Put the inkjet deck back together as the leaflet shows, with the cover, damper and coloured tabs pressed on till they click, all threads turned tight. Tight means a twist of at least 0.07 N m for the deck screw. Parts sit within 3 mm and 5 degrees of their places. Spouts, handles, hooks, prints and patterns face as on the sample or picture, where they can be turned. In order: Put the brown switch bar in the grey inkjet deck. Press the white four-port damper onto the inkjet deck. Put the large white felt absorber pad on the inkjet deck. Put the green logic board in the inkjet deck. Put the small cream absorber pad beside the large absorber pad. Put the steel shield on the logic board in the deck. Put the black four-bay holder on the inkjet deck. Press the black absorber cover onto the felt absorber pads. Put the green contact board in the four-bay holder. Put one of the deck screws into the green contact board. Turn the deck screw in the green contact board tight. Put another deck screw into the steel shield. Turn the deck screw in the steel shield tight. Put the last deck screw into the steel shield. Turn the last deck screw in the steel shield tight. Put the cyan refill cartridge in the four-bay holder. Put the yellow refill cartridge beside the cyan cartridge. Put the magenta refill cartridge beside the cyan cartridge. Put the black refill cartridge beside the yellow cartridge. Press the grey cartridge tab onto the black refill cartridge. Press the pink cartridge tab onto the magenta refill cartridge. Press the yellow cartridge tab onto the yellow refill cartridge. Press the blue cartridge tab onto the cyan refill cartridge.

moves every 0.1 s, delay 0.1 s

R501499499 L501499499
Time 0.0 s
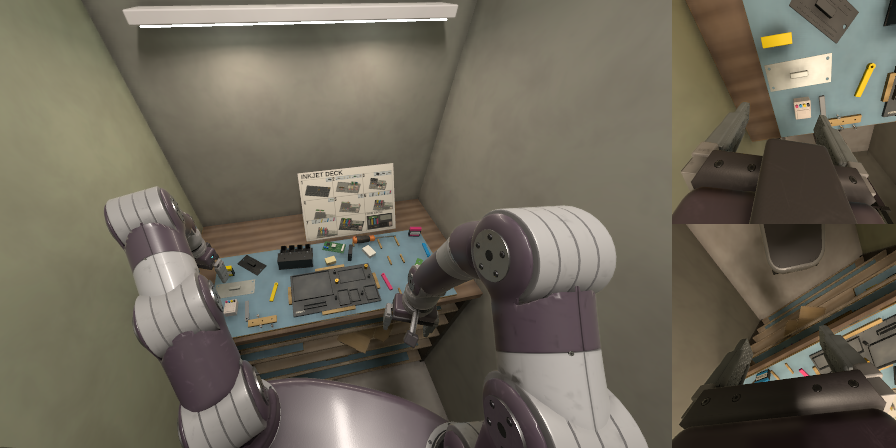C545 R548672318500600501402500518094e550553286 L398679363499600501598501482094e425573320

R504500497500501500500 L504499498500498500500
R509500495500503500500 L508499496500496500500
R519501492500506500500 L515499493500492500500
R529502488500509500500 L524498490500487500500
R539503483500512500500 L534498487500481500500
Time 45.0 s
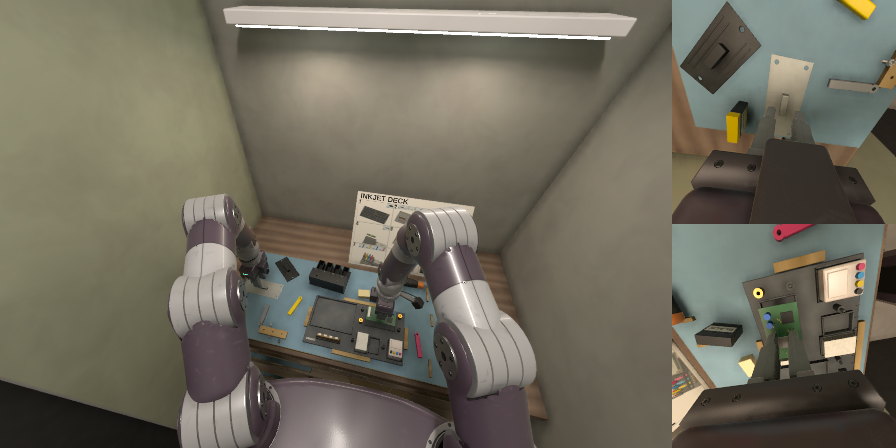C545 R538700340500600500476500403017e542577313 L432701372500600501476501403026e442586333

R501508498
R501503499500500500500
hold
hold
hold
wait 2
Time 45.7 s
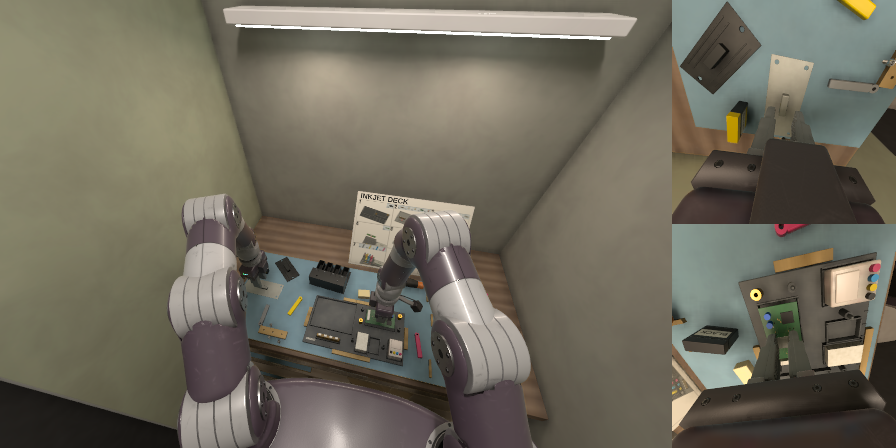C545 R538704340500600501477501403017e542581315 L432701372500600501476501403026e442586333

hold
R501500498
R501502498
R501503499
R501503499
R501503499
R501504499
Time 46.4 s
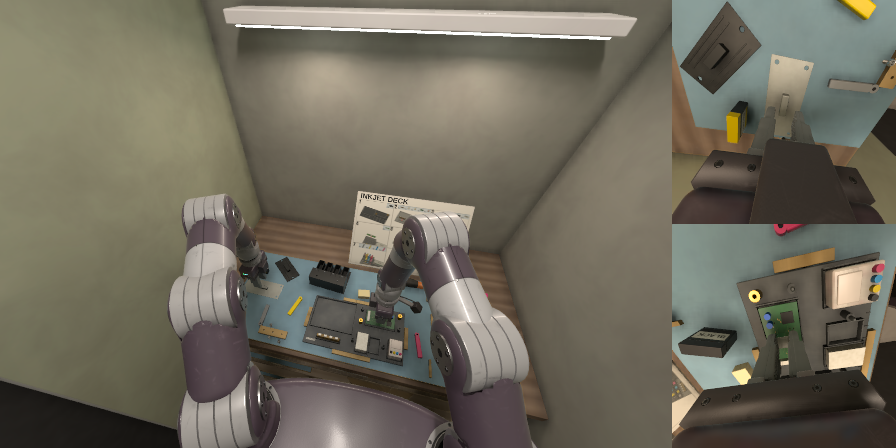C545 R538705340500600501477501403017e542582316 L432701372500600501476501403026e442586333

R500504499
R500503499
R501502499
hold
hold
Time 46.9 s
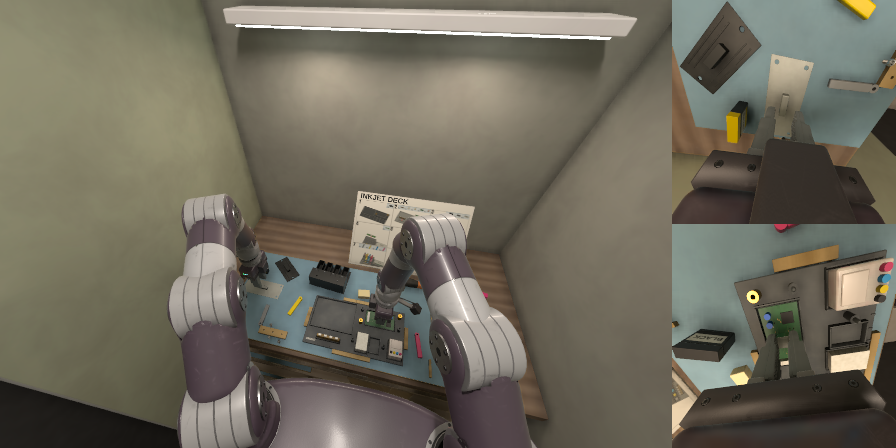C545 R538707340500600501477501403017e542584317 L432701372500600501476501403026e442586333

hold
R501500498500500500510
hold
R500500499
hold
R501496499500500500529
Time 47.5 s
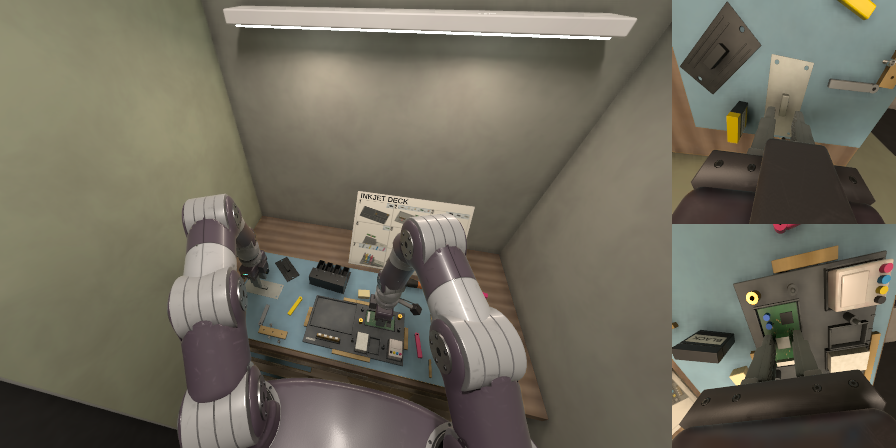C545 R538707340500600501477501403027e542584317 L432701372500600501476501403026e442586333

R501491499
R500484500500502500500
R499478502500505500500
R497480506500512500500
R495488511500520500500
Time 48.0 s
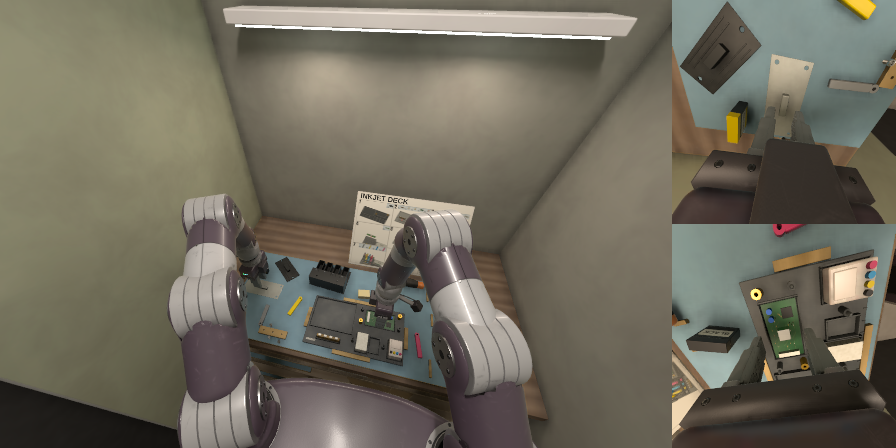C545 R538701341500600501474501403056e542579314 L432701372500600501476501403026e442586333

R494496515500525500500
R493499517500529500500
R492499518500531501500
R491499517500531501500
R492499517501530500500
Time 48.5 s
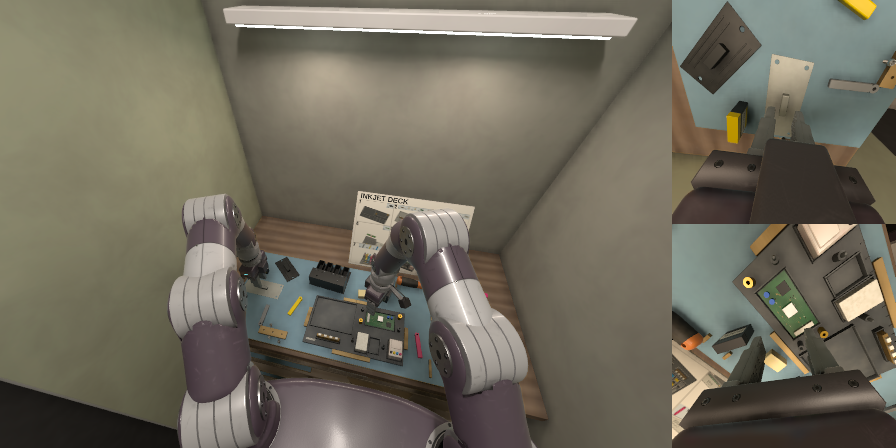C545 R534698349500600501432500426056e540580315 L432701372500600501476501403026e442586333

R492499517501531500500
R492499518500531500500
R492499517500530500500
R493499515501528500500
R494499513501524501500
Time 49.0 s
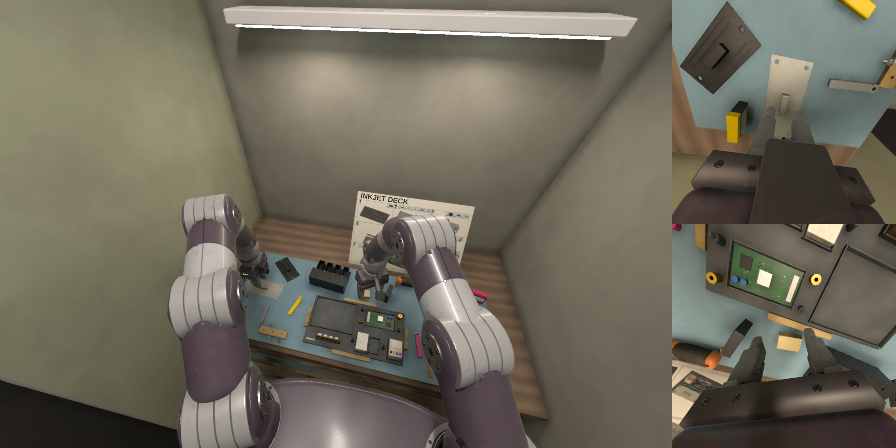C545 R529698359500600500403500475056e538585318 L432701372500600501476501403026e442586333

R495499510500518501500
R497499506500512500500
R499499503501507500500
R500499501
hold
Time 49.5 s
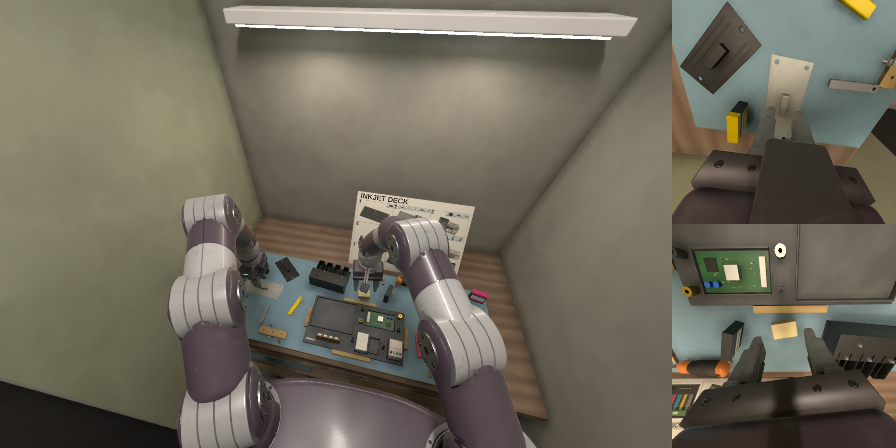C545 R526698364500600501400500506056e537588319 L432701372500600501476501403026e442586333

R501499499500500500500
hold
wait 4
R500504498
R500511498
R501518499
